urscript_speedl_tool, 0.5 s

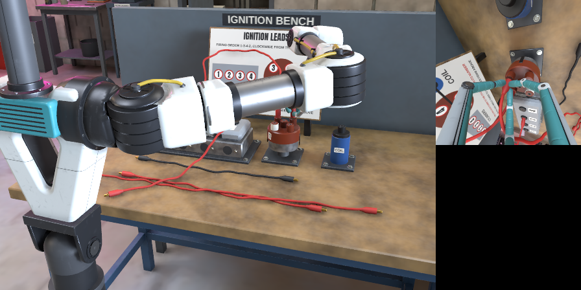R 223 541 1350, -19 87 46, -85 9 -52, 10, tips 0 -13 198, 6 3 196, -10 10 199. Base. Camera 699, -2 43 90, 100 4 0

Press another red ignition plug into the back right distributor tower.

speedl(in_tool([-0.009, -0.002, -0.005, -0.01, 0.44, -0.04]), a=5)
rq_move(207)
set_thumb([0.000, -0.019, 0.002])
set_index([0.019, 0.012, 0.004])
set_middle([-0.025, 0.012, 0.004])
set_base([0.000, 0.000, 0.000])
